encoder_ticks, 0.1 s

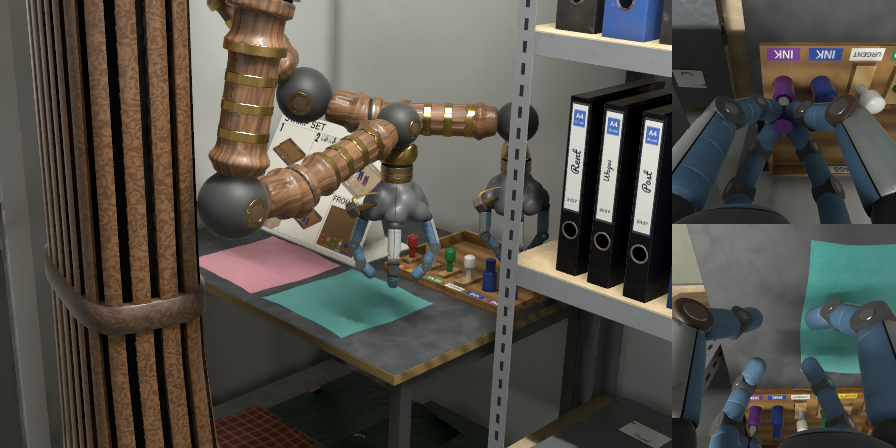R joints -9 -17 -12 119 -3 -103 -37, 377 -105 129, 0 0 -100, 55 84 0, 66, tips 0 -43 179, 42 0 179, 0 42 179, -43 0 179. L joints -25 29 -15 63 4 -88 7, 656 -118 111, 7 2 -100, -85 52 -5, 14, tips 0 16 178, 17 0 179, 0 -17 178, -16 0 178. Torso joints 604. Base. Camera -583 -1586 841, 46 82 -33, 87 -49 1
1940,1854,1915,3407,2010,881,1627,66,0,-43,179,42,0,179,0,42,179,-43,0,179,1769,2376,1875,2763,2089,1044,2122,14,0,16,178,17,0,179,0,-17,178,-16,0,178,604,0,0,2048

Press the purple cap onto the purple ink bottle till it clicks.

1940,1854,1915,3407,2011,881,1627,66,0,-43,179,43,0,179,0,43,179,-43,0,179,1769,2378,1876,2754,2092,1052,2120,0,0,0,169,-7,3,164,0,3,166,6,-1,164,604,0,0,2048
